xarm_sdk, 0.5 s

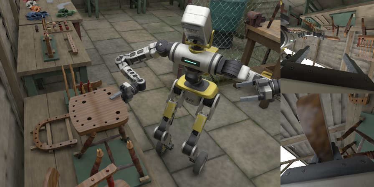R 526 -253 319, 97 -23 -9, -8 3 -100, 28. L 255 327 474, 38 -86 -34, 91 41 0, 110. Base. Camera 1269 429 1089, -67 -45 -58, -57 82 3
right.set_servo_cartesian([525.9, -252.7, 319.2, -95.0, 0.5, -103.4])
right.set_gripper_position(216)
left.set_servo_cartesian([254.6, 327.4, 474.0, 179.8, 70.0, 114.0])
left.set_gripper_position(850)
base.move(0.0, 0.0, 0.0)

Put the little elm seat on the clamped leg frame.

right.set_servo_cartesian([598.8, -140.4, 315.7, -93.8, 1.8, -102.8])
right.set_gripper_position(0)
left.set_servo_cartesian([253.6, 328.0, 473.8, 179.7, 70.1, 113.8])
base.move(-0.1, 0.0, 0.0)
